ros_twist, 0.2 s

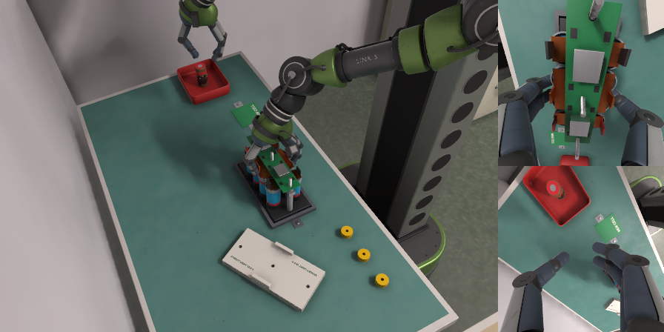R 368 -287 901, 0 0 -100, -85 53 0, 34, tips 0 -26 145, 12 25 147, -12 25 147. L 343 33 786, -1 0 -100, 100 0 -1, 74, tips 0 45 145, 12 -46 147, -12 -46 147. Base. Camera 635 618 1557, -24 -60 -76, -90 43 -6

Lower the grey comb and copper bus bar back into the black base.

right_twist: {linear: {x: 0.000, y: 0.000, z: 0.000}, angular: {x: 0.00, y: 0.00, z: 0.00}}
right_gripper: {position: 0.034}
right_thumb: {thumb_x: 0.000, thumb_y: 0.000, thumb_z: 0.000}
right_index: {index_x: 0.000, index_y: 0.000, index_z: 0.000}
right_middle: {middle_x: 0.000, middle_y: 0.000, middle_z: 0.000}
left_twist: {linear: {x: 0.001, y: -0.002, z: -0.010}, angular: {x: 0.00, y: 0.00, z: 0.00}}
left_gripper: {position: 0.059}
left_thumb: {thumb_x: 0.000, thumb_y: 0.000, thumb_z: 0.000}
left_index: {index_x: 0.000, index_y: 0.000, index_z: 0.000}
left_middle: {middle_x: 0.000, middle_y: 0.000, middle_z: 0.000}
cmd_vel: {linear: {x: 0.000, y: 0.000}, angular: {z: 0.00}}
